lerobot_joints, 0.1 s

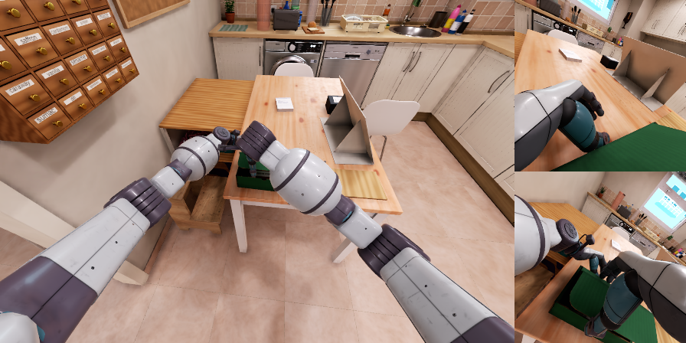R joints 66 16 -52 106 7 -94 56, 736 50 897, 11 -1 -99, 99 -6 11, 101, tips 21 -3 153, 30 118 155, 6 118 154. L joints 76 17 -51 44 108 -47 -11, 915 5 780, -24 -77 -59, -96 29 0, 39, tips 21 -29 153, 30 -88 154, 6 -89 154. Torso joints 466. Base. Head 4 48. Camera 202 5 1424, 67 5 -74, 7 -100 0
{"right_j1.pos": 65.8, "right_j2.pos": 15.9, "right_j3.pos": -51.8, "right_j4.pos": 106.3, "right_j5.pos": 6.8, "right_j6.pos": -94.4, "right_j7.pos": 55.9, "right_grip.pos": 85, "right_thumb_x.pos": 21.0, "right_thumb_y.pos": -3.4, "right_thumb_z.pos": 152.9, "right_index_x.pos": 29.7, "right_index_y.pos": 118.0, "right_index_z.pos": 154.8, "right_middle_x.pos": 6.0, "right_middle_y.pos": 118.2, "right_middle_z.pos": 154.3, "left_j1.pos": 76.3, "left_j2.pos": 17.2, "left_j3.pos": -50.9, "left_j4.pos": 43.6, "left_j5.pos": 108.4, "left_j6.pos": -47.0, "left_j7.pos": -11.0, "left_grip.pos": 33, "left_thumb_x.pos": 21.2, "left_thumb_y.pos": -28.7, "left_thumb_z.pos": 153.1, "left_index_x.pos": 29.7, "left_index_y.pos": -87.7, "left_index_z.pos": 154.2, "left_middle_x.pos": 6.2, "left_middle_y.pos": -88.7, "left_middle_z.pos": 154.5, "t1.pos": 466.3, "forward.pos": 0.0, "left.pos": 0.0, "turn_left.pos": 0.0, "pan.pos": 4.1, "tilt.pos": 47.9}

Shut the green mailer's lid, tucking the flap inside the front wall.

{"right_j1.pos": 65.3, "right_j2.pos": 16.3, "right_j3.pos": -52.3, "right_j4.pos": 106.1, "right_j5.pos": 5.2, "right_j6.pos": -92.4, "right_j7.pos": 56.4, "right_grip.pos": 72, "right_thumb_x.pos": 21.1, "right_thumb_y.pos": 3.4, "right_thumb_z.pos": 154.5, "right_index_x.pos": 29.7, "right_index_y.pos": 117.8, "right_index_z.pos": 154.5, "right_middle_x.pos": 6.0, "right_middle_y.pos": 118.2, "right_middle_z.pos": 154.4, "left_j1.pos": 75.9, "left_j2.pos": 17.5, "left_j3.pos": -50.9, "left_j4.pos": 44.4, "left_j5.pos": 108.2, "left_j6.pos": -46.2, "left_j7.pos": -10.6, "left_grip.pos": 35, "left_thumb_x.pos": 21.2, "left_thumb_y.pos": -25.8, "left_thumb_z.pos": 153.1, "left_index_x.pos": 29.7, "left_index_y.pos": -87.9, "left_index_z.pos": 154.3, "left_middle_x.pos": 6.2, "left_middle_y.pos": -88.8, "left_middle_z.pos": 154.4, "t1.pos": 466.3, "forward.pos": 0.0, "left.pos": 0.0, "turn_left.pos": 0.0, "pan.pos": 4.2, "tilt.pos": 47.9}
